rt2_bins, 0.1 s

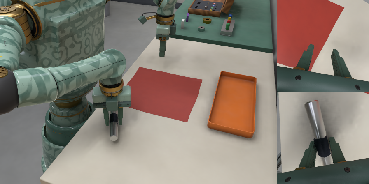R 384 -193 31, -1 0 -100, 85 53 -1, 30. L 387 184 109, -1 1 -100, -30 95 1, 40. Base. Camera 739 -704 591, -37 72 -59, 89 46 0

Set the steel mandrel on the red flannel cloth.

0 131 139 133 128 128 145 254 128 128 128 128 128 128 162 128 128 128
